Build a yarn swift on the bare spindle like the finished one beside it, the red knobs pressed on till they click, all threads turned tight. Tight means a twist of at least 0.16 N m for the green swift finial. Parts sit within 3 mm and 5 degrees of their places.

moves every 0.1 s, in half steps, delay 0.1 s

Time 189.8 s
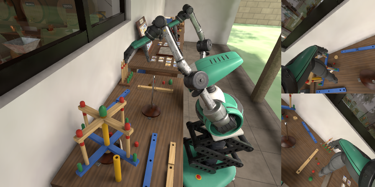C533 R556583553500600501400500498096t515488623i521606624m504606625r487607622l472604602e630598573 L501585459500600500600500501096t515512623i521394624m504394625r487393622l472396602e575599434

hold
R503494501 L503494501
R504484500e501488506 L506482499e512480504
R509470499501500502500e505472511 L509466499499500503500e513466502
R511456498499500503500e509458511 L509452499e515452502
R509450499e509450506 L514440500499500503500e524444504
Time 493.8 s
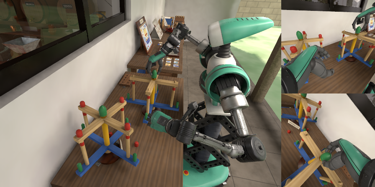C533 R528615483500600502411501454031t516523624i524570625m505570625r490541556l478542551e579576574 L530631394515576563585522453046t515484624i521422625m504423625r487422621l472420609e617638361

R498500501499386498500
R500502500499386498500t500499500
R500502500499386498500i500501500r500500503l500499501
R500502500498382497500m501501500r500499504l500498505
R500500500498378497500r500499507l500499504e451534429
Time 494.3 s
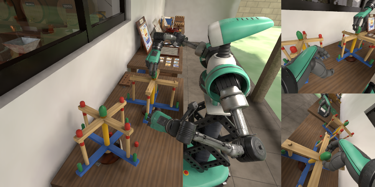C533 R528615484500600502493502400035t516521624i524572625m506572625r490541559l478541553e573592571 L530631394515576563585522453046t515484624i521422625m504423625r487422621l472420609e617638361

R501500497499378498500t499499500m501500500l501498507
R501500497499392498500t499504500i499496500m500495500r500500506l501499505
R502500499499416498500
R503500501500462500500
R503500501503516501500t500500501i500496500m500500501e508494516
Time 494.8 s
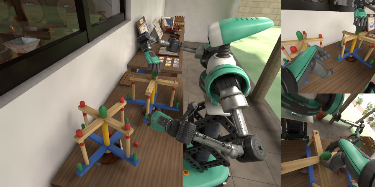C533 R528615483500600500567500425030t515524624i524569625m506568625r490540566l479539560e564594553 L530631394515576563585522453046t515484624i521422625m504423625r487422621l472420609e616638361

R501500502503566501500t501505499i500498500m500498499r500500499l500500499
R499498503501600502500t502511498i500497499m500495498r500500497l500500497e539490589
R499500503498616501500t502516496i499495499m500492497l501500497
R501498502498622501500t502516496i499493498r500500497
R500498500498620501500i499492498m500492497r500500497l501501497e551452563
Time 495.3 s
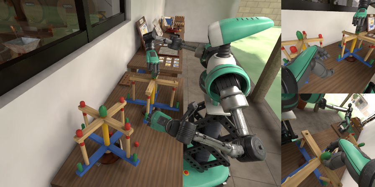C533 R528615484500600502490502401026t515526624i524568625m506568625r490540563l479539557e574591572 L530631394515576563585522453046t515484624i521422625m504423625r487422621l472420609e617638361

R501498497499616503500
R501498497499612503500r500500497
R501498497498612501500r500500497l500500498
R499498498498614501500
R499498498499616503500t503515496r500501497l500500498e492432441
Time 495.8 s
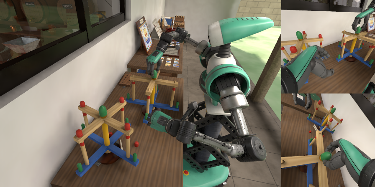C533 R528616484501600501410501456026t514526624i524567625m506567625r491540559l479540553e580575574 L530631394515576563585522453046t515484624i521422625m504423625r487422621l472420609e617638361

R499496498501612502500
R499496498501594502500
R498496497501560502500t502510498i499496499m500495499e489468445
R499496498501506502500t501503500i500499500m500499500r500500501
R499496498500456500500t501500500i500501500m500501500
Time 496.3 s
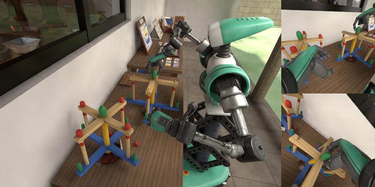C533 R528616483500600501402500520027t513525624i524567625m506567625r491541557l479540552e577565561 L530631394515576563585522453046t515484624i521422625m504423625r487422621l472420609e616638361

R500498500501414497500t501499500i500502500m500502500
R500500500501390497500t500499500i500503500e514560571
R499500503500384500500t499498500i500503500m500502500
R499500503500386500500
R498500501500388500500
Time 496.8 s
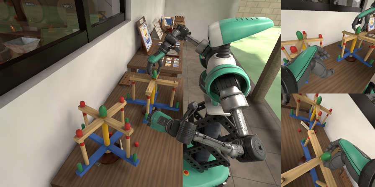C533 R528615483500600501419501441033t515522624i524570625m506570625r491541558l479540552e580580576 L530631394515576563585522453046t515484624i521422625m504423625r487422621l472420609e616638361

R498500501499388498500m500501500r500499502l500500502e472576494
R500502500498386497500m500501500r500499504l500498502
R500502500499380498500t501500500i500501500m500501500l500499504
R500502500499378498500m500501500r499500504
R502500499499378498500t501502500i500499500m500498500r499500505l500501505e452508408
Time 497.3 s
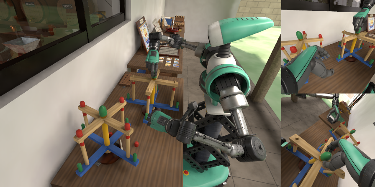C533 R528615484500600501519501402035t515522624i524572625m506572625r491540562l479539556e570595566 L530631394515576563585522453046t515484624i521422625m504423625r487422621l472420609e617638361

R502500499500396500500t500505500i500496500m500495500
R502498499500422500500t500505500
R502498499502454499500t500504500i500496500m500496500
Rt500503499i499500500m500499499
Rt501511497i499497499m500497498r500500498l500500499
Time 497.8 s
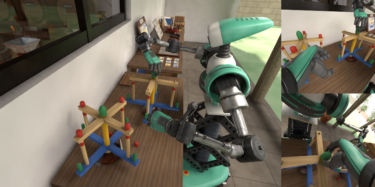C533 R528615483500600500571500430029t515524625i524569625m506568626r490540566l479539559e564594551 L530631394515576563585522453046t515484624i521422625m504423625r487422621l472420609e616638361

R501500502t501518495i499494498m500494497r500500497l501500497
Rt501519495i499492498m500492497
R501498502500520500500r500500497e508494524
R501498502501544502500r500500497l501500498
R501498502499578503500l500500498
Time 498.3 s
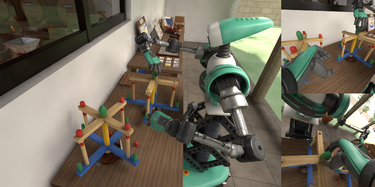C533 R528615483500600501564500423026t515526624i524568625m507568625r490540563l479539556e565593556 L530631394515576563585522453046t515484624i521422625m504423625r487422621l472420609e616638361

R501498502499604503500t502518495r500500497l500500498e541496592
R501498502498618501500r500500497l500500498
R501498502498622501500e553462578
R500498500498618501500t503517495i499492498m499491497r500501497l500501498
R500498500498614501500
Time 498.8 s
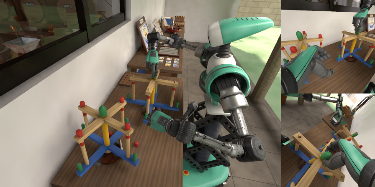C533 R528616484500600501475501403026t514527624i524568625m507568625r490540559l479540553e577588576 L530631394515576563585522453046t515484624i521422625m504423625r487422621l472420609e617638361

R500498500498612501500
R499498498498612501500r500501499l500501499
R499498498500614500500e502426461
R499496498500618500500
R499496498501610502500m500492498r500501499l500501499
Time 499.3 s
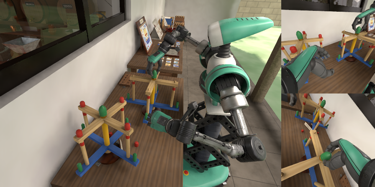C533 R528616484500600500405500470026t515526624i524568625m506567625r490541557l478541552e579571570 L530631394515576563585522453046t515484624i521422625m504423625r487422621l472420609e617638361

R499498498501588502500e483456428
R497496499500548500500t501510498i499496499m500496499
R497496499500496500500t501501500i500499500m500500499r500499501l500499501
R498498501499446498500t501500500i500501500m500501500
R498498501501408497500t501499500i500502500m500502500e518542571
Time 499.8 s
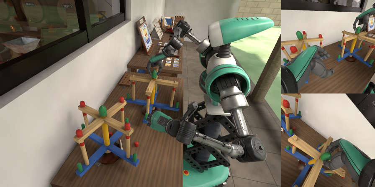C533 R528616483499600501401499510028t515524625i524568625m506567625r490541557l478542551e578568565 L530631394515576563585522453046t515484624i521422625m504423625r487422621l472420609e617638361

R499500503502388499500t500499500i500504500m500502500
R501500502500384500500i500503500m500502500
R498500501499386498500i500501500
R498500501499388498500t499499500m500502500r500500502l501500501
R498500501499386498500r500500503e467584488
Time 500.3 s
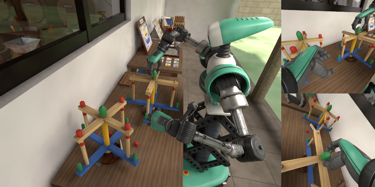C533 R528616484500600502435501424033t516523625i524571625m506570625r490541557l478541552e579584577 L530631394515576563585522453046t515484624i521422625m504423625r487422621l472420609e617638361

R500500500499384498500i500501500l500500503
R500502500499380498500m500501500l500499503
R499500498499378498500t500499500r500500502l500499503e452524419
R502500499499382498500t500504500i500499501m500498501r500499506l501498505e455500408
R503498498499402498500t500506500i500497501m500496501
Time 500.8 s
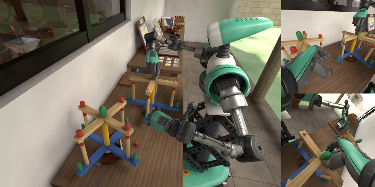C533 R528615484500600500534501406035t515522625i524572625m506572625r490541561l478540556e567595561 L530631394515576563585522453046t515484624i521422625m504423625r487422621l472420609e616638361

R502500499500432500500i500496500m500495500
R500500500500484500500t500501500m500498500e495492484
R500500500501536502500t500508498i500497499m500497498r500501499
R501500502503580501500t500515496i499495499m500494498r500500497l500500498
R499500503500608500500t501520494i499492498m500491496l501500497e542492590
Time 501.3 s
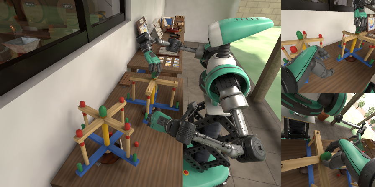C533 R528616484500600501544501410027t514526624i524568625m506568625r490540565l479539559e567594561 L530631394515576563585522453046t515484624i521422625m504423625r487422621l472420609e616638361

R501498502498620501500t503518495m500492497r500500497
R500498500499622503500t503518495i499491498m500491497r500500497l501501497
R500498500498618501500e546450551
R499498498498614501500r500500497l500500498
R499498498498612501500i498491498r500500497l500500498
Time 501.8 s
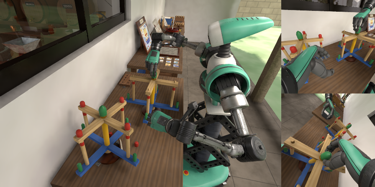C533 R528616484500600501444501417026t515527624i525568625m507568625r491540561l479539555e579584577 L531631394515576563585522453046t515484624i521422625m504423625r487422621l472420609e617638361

R499498498498612501500e511432479
R499498498500614500500r499501498l500501498
R499498498500618500500e487430430
R498496497501608502500
R499496498501584502500t503518495r500501499l500501499
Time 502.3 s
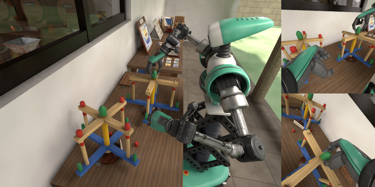C533 R528616484501600500400501494026t515527624i524568625m507568625r490541558l479540552e578568565 L531631394515576563585522453046t515484624i521422625m504423625r487422621l472420609e617638361

R497498499500538500500t502509498i499496499m500496499
R497498499500486500500t501500500i500501500m500501500r500499500l500500501
R498496501500436500500t501499500r500499501l500499501e514524548
R498498501502402499500t501500500i500503500m500502500
R499500503502386499500t499499500i500503500m500502500
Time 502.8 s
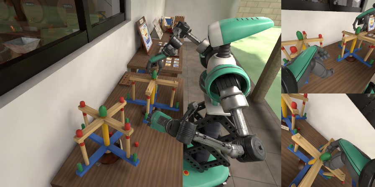C533 R528616483500600501402500481030t515523625i524569625m506569625r490540558l478540553e579570569 L530631394515576563585522453046t515484624i521422625m504423625r487422621l472420609e617638361

R499502503499384498500t499498500i500504500m500504500e508568554
R499500503499386498500t499498499i500502500m500502500
R500498500499388498500t500498499r500500501e479580508
R500500500499386498500t500499500r500500503l501499503
R500502500499384498500r500500504l501499504
